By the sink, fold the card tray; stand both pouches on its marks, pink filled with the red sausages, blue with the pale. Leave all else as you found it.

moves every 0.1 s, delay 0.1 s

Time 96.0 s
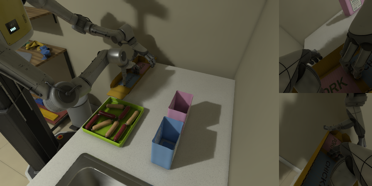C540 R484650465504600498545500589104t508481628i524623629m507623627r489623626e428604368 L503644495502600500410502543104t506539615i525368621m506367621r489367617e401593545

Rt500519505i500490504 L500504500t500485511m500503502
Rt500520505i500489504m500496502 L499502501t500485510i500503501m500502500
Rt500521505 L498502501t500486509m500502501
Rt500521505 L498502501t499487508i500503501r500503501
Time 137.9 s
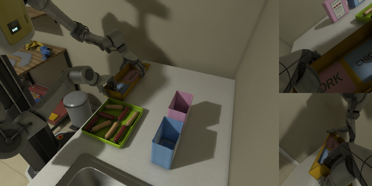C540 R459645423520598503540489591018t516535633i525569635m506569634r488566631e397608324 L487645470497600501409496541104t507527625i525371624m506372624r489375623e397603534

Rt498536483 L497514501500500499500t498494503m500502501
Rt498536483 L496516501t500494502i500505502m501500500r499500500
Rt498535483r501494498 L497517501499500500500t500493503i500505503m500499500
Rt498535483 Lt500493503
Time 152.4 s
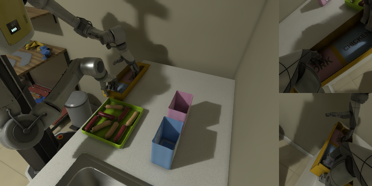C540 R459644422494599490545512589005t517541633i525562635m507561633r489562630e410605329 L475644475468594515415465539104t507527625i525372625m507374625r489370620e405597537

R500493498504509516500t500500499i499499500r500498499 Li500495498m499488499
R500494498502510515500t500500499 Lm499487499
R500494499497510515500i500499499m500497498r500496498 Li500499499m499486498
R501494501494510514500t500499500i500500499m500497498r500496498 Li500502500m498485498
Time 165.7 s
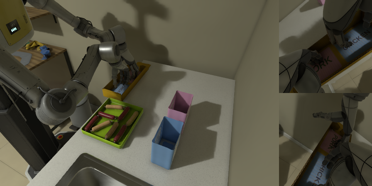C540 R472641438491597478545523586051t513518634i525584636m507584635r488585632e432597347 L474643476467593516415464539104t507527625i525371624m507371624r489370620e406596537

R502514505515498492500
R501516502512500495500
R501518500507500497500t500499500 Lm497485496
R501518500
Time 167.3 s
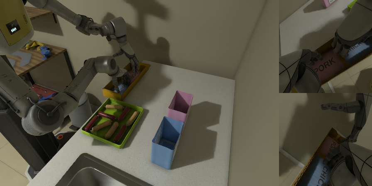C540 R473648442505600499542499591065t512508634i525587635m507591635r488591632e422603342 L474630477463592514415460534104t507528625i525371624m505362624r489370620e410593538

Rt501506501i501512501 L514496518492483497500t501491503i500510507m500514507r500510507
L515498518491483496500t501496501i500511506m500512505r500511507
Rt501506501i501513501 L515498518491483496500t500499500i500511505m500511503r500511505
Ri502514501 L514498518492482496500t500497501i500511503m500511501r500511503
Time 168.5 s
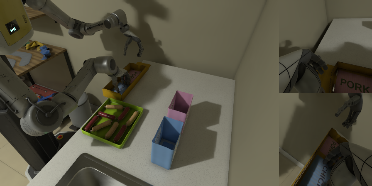C540 R473647441505600499542498591063t512511634i525589636m507591635r488591632e422603341 L490625496488591461405478478075t510501634i525408635m506411635r489408631e393601541

Ri501518498 L504514525492483504500t502490500i500504500r500503500
L504514525492483505500t502490500
Rt501506500i500506499 L503513525492483505500t500497500
Rt501509500i500497501m500499500 L504512525493482505500t501488499i500508499m500504499
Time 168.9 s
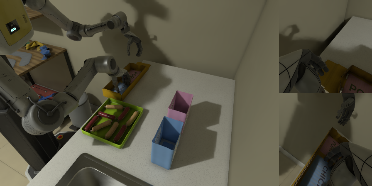C540 R473648442505600498542500591069t512509634i525599635m507590635r488591632e422603342 L492629506495585448415469458056t512489634i525416635m506417635r489416631e389603540

Rt501514499i499491501m500498500 L503513524493482504500t500498500i500501500m501500500
Rt501518499i499489501m500497500 L503514523492483504500t500497500i500501500m501500500
Rt501517499 L502519522493484504500i500496501m500498501
Rt501517500 L502524519494486504500
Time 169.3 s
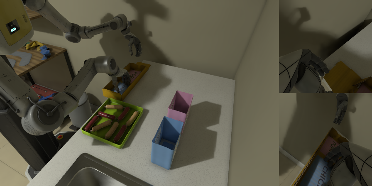C540 R473648442505600499542499591069t512508633i525598635m506588635r488591632e422603342 L493635517505577436432456441046t513481634i525419635m507418635r489416631e387606538

Rt501515500i500491501 L502528510497491503500i500498500
Rt501513500i500492501m500501500 L501527502499497501500
Rt501512500i500493501 L500517499
Rt501512500 L500507499
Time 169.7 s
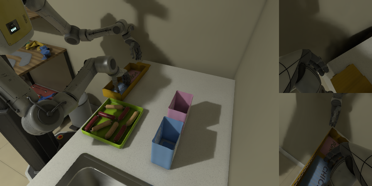C540 R473648442505600499542499591068t512508633i525598635m506587635r488591632e422603342 L494645522511573433442450436048t513481634i525417635m506417636r489416631e386608535

Rt501512500m500501500
Rt501513500
Rt501514500
Rt501514500i499492501
Rt501515500m500499500 L502501500
Rt501515500 L503501500
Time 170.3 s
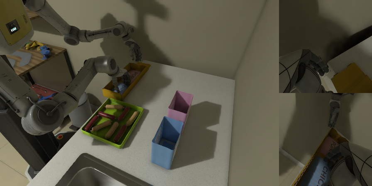C540 R473648442505600499542499591069t512508633i525598635m506589635r488591632e422603342 L494647521511574433442450436048t513481634i525417635m506417636r489416631e385608534

Rt501516499
Rt501516500
Rt501515500
Rt501515500
Rt501514500 L501504498501499500500
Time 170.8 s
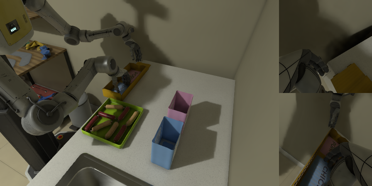C540 R473648442505600499542499591068t512508633i525598635m506588635r488591632e422603342 L494647521511574433442450436048t513481634i525417635m506417636r489416631e386608534

Rt501514500 L502512494504498499500
Rt501514500 L501515489505498498500
Rt501514500 L497511484504499498500
Rt501515500 L493505481
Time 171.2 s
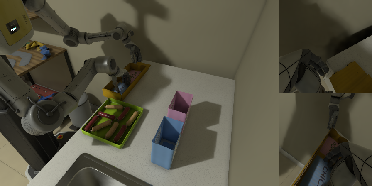C540 R473648442505600499542499591069t512508633i525597635m506588635r488591632e422603342 L495651519514577437442454432048t513481634i525417635m506417636r489416631e385610531

Rt501515500 L492499482
Rt501515500 L493493485e494502498
Rt501515500 L496486490
Rt501515500 L498482495
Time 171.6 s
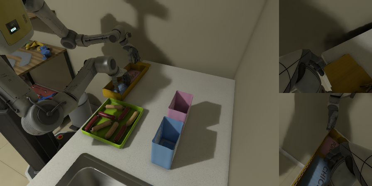C540 R473648442505600499542499591068t512508633i525598635m506588635r488591632e422603342 L491649512514577438442456432048t513481634i525416635m506417636r489416631e381612528

Rt501515500 L498480495i500502500
Rt501515500 L499478491
Rt501515500 L500477485i500503500
Rt501515500 L502477480
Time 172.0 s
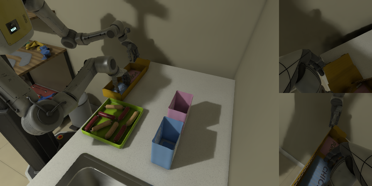C540 R473648442505600499542499591069t512508633i525597635m506588635r488591632e422603342 L490642510514577438442456432049t513481634i525415635m506417636r489416631e382612529

Rt501516500 L507479476i500503500
Rt501516500 L511482474i500504500
Rt501516500 L514484474i500504500
Rt501515499 L513487475
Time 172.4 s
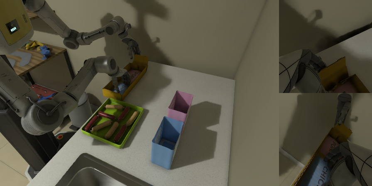C540 R473648442505600499542499591068t512508633i525598635m506588635r488591632e422603342 L493632500514577438442456431048t513481634i525417636m506417636r489416631e387612526

Rt501516499 L509489476
Rt501516500 L504492477500500500500
Rt501515500 L498495478e504502492
Rt501514500 L496497481i501501499
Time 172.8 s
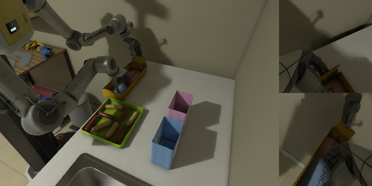C540 R473648442505600499542499591068t512508633i525598635m506588635r488591632e422603342 L496628489514577438442456431047t513481634i525418636m506417636r489416631e393612521

Rt501513500i500492500 L495499485
Rt501513500 L496501489
Rt501513500m500501500 L496503490i500499500m500502499
Rt501512500i500493501 L496505489i499498501
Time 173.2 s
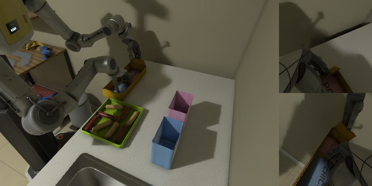C540 R473648442505600499542499591069t512508633i525597635m506587635r488591632e422603342 L494627484515577438442456431048t513481634i525419635m506414636r489415631e393613518

Rt501512500i500494501 L495507488m500505499
Rt501512500 L497502490m500502500r499504500
Rt501512500 L500489496
Rt501512501 L504478504m500499500r499505500
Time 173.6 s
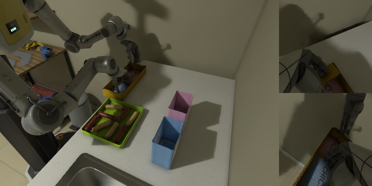C540 R473648442505600499542499591069t512508633i525598635m506588635r488591632e422603342 L492627481514578439442456431047t513481634i524417636m506418635r489415631e392614516

L509474515498501501500
L515482527497501502500t500497500i500504500m500503500r500503500
Rt501514500i499492501 L521498540496502503500i500502500m500501500r500504500
Rt501517499i499490501m500499500 L526510547495503503500t500493499i500504499m500502500e510484525
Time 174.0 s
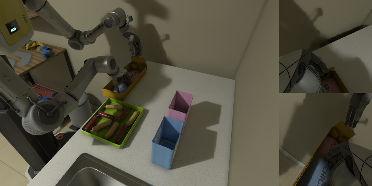C540 R473648442505600498542499591069t512508634i525598635m506588635r488591632e422603342 L496618489512576436442453433044t514480634i524419636m506419635r488419631e398610519

Rt501519499m500498500 L527513550495503502500t500492499i500505499m500502500
Rt501519499i499489501 L525518547496502502500t500492499i500505499m500503500r500499500
Rt501518499 L520528537497501501500t499503501i500499501m500500501
Rt501516499i499490500 L514535524m500500501
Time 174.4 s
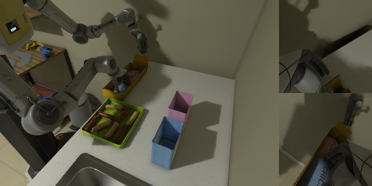C540 R473648442505600499542499591068t512508634i525598635m506587635r488591632e422603342 L506625508506571430441446440032t515471633i524425635m506421635r488421631e403603528

Rt501515499i499491500m500501500 L506536511
Rt501515500 L501529503
Rt501513500i500493501m500502500 L499516499
Rt501510500i500494501 L500505499
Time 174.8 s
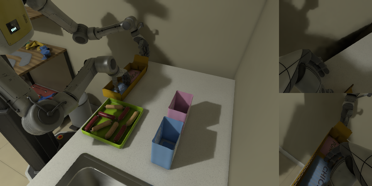C540 R473648442505600499542499591068t512508633i525598635m506587635r488591632e422603342 L508637512506571430441446440040t514477634i524422636m506421636r488420631e402603529

Rt501509501i500495501
Rt501509501m500501501 L501501500501500500500
Rt501510501i500494501 L499500495
Rt501513500i500493501 L494498484500500500500
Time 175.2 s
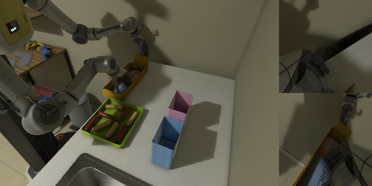C540 R473648442505600499542499591069t512507634i525597635m506588635r488591632e422603342 L508638512507571430441447439040t514477634i524422636m506421636r488420631e402604528

Rt501516500i500492501m500499500 L489496475499500501500
Rt501517500i499491501 L487494472499501501500
Rt501517500 L487494471
Rt501518499 L487495470
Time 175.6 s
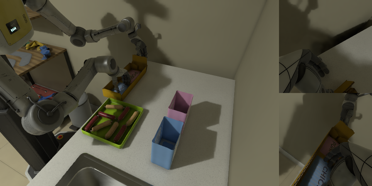C540 R473648442505600499542499591069t512508634i525597635m506588635r488591632e422603342 L504635502506571430441446440039t514477634i524422636m506421636r488420631e399607525

Rt501518499 L487499471t500501500
Rt501518499 L488505473501499500500
Rt501517499 L490511478504497498500t500501500r500501500
Rt501516500 L493514484510494495500m500501499
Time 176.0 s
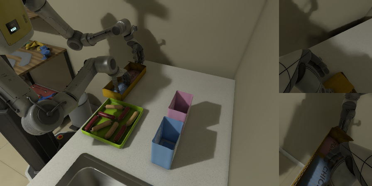C540 R473648442505600499542499591068t512508634i525598635m506587635r488591632e422603342 L498636491507572431441447439038t514476634i524422636m506421636r488420631e395611520

Rt501515500i500491501 L495513490515492493500t500500501i500501499m500502499r500502500
Rt501514500 L497510493516491492500t500499500e487509489
Rt501514500 L498508496516491492500t500497500i500503500m500502500r500503500
Rt501514500 L499508497517491492500t500494499i500503500m500501500r500505500
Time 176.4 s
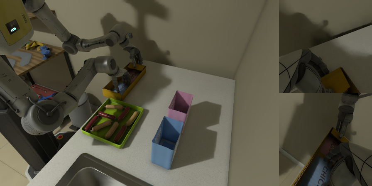C540 R473648442505600499542499591068t512508634i525598635m506587635r488591632e422603342 L497640488520581446444464425038t514477635i524423635m506423635r488422631e389615514

Rt501515500 L500508497517491492500t501492499i500504500m500501500r500505500
Rt501515500 L500509497517491492500t500493499
Rt501515500i499491500 L500510498516490492500t500494499
Rt501515499 L500510498516490492500t500494499i500503500m500503500r500503500
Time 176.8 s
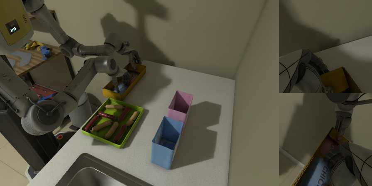C540 R473648442505600499542499591068t512509634i525598635m506587635r488591632e422603342 L496643487537589473454493412030t515471634i524426635m506424635r488427631e386618508

Rt501515500 L501510498516491493500t500495499r500501500e501501492
Rt501514500 L502509499513493494500t500496499i500503499r500501500e506497503
Rt501513500i500492501m500501500 L502507501509496496500t500496500i500504499m500502500r500502499e507496508
Rt501512500 L503504504504498498500t500496499i500504499m500502499r500503499e505497506
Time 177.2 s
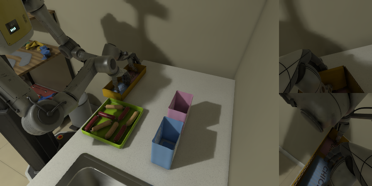C540 R473648442505600498542499591068t512508634i525598635m506587635r488591632e422603342 L497645487548588496464515408023t516467633i525428635m506427635r488427632e386618505

Rt501511500i500493501 L503502505499500501500t500495499i500505499m500503499r500502500e502499506
Rt501511500m500501500 L504500507494503504500t500494498
Rt501512500i499492501 L505499508491505505500t500492498m500502500
L505498508490506505500t500491498r500502500
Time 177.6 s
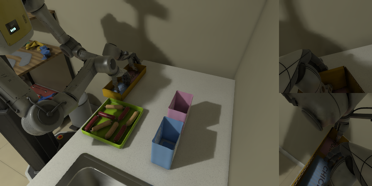C540 R473648442505600499542499591068t512509633i525598635m506588635r488591632e422603342 L497645488546588493463512408020t516467633i525431634m506430634r488430631e388618508

L503498506492505504500t500489498i499502500m500501500
Rt501513500 Lt501488497i499504499m500502500r500502499
Rt501514500i500491500m500499500 L502500504t501487497i499505499m500503500r500502499
Rt501514500 Lt501486496i500506499
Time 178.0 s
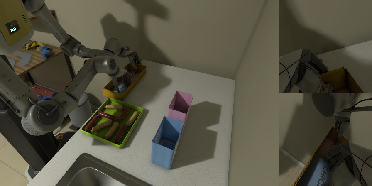C540 R473648442505600499542499591068t512509633i525598635m506588635r488591632e422603342 L497645489541589481457500410016t516465633i524433634m506432634r488432631e387617511

Rt501514500 L502500504t501485495i500507498m500503499
Rt501513500 Lt501483495i499508498m500503499
Rt501512500i499492501m500501500 Lt501481494m500503499
Rt501511500 Lt502480493i499509497m500503499r500501500
Rt501510500i499493501 Lt502478493i499510497m500504499
Rt501510500 Lt502477492
Rt501511500 Lt502476491i499511496r500501500
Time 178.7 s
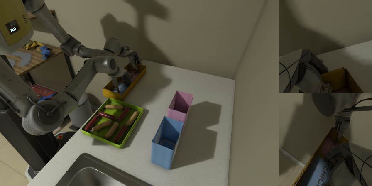C540 R473648442505600498542499591069t512509633i525598635m507588635r488591632e423603342 L497644489541589481457500410014t516465634i524435635m506434634r488433630e387617511

Rt501511500 L502500504499501501500t502475491i499512496
L502499503496502502500t502474490i499512495m500505498r500502500
L501498502493504503500t502473489i498514495m500506498
L501497502493504504500t503472489i498515495m500507498r500502499
L501497501495503503500t501484495i499509497m500504499r500501500
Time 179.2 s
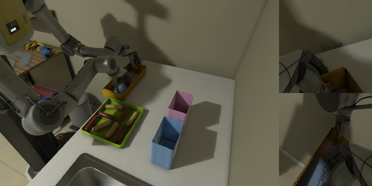C540 R473648442505600499542499591069t512508633i525598635m507589635r488591632e422603342 L497644489538589475455494411013t516463634i525435635m507434635r488434631e387617512

Lt500499500i500501500m500501500r500500499
L500498500499501500500t500502500i500500499m500500499r500499500
Lt500502500i500500499m500499499
Li500500499r500499500
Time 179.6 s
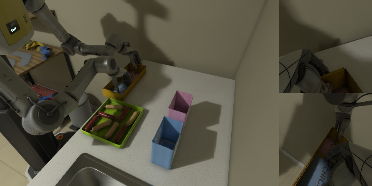C540 R473648442505600499542499591069t512508633i525598635m507589635r488591632e422603342 L497644489535589470452489413015t516464634i525433635m507433635r488433630e387617513

Lt500500499m500499500r500499500
Lt500503500i500497500m500497500r500496500
Lm500496500
Lt500502500m500498500
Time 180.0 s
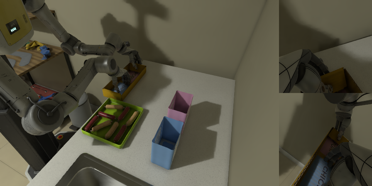C540 R473648442505600499542499591069t512508633i525598635m507589635r488591632e422603342 L497643489535588469452489413022t515469634i525431635m507431635r488431631e387617513

Li499500500
L501502500501499500500t500500499i500501500m500501500
L500503499504497498500
L500504498508496496500
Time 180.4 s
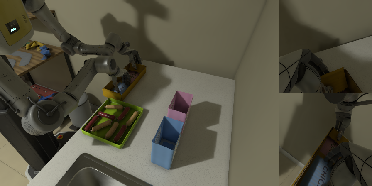C540 R473648442505600499542499591069t512508633i525598635m507589635r488591632e422603342 L497643489535588470452489413026t515471634i524430635m507429635r488428631e387617513

L499505497511494495500t500499500
L499506496512493495500t500499500e501502490
L499507495513493494500
L500506496511494494500t500499500
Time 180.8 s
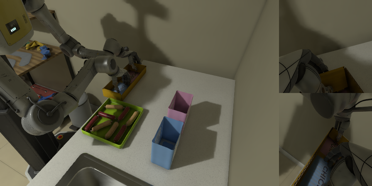C540 R473648442505600499542499591069t512508633i525598635m507589635r488591632e422603342 L497645488543589485459504409025t515471633i525430635m507429635r488428631e387618509

L500505497508495496500
Rt501510501i500493501 L500504498505497498500t500498501
L501503499503499499500
hold
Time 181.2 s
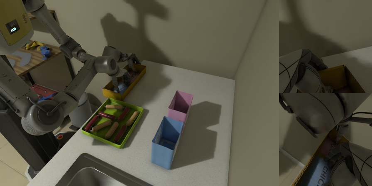C540 R473648442505600499542499591069t512508633i525598635m507589635r488591632e422603342 L497646488549587500467518407025t515470633i525429635m507429635r488428631e387618506

Rt501513500i500492501m500499500 Lm499501499
Rt501517499i499490500m500498500 Lt500501500i500499500m500503500r500502500
Rt501518499 Lt500495499i500502500m500501500r500505500
Rt501517499 Lt502478493i499511497m500505498
Rt501515500i500491501 Lt504464485i498520493m500510496r500505499
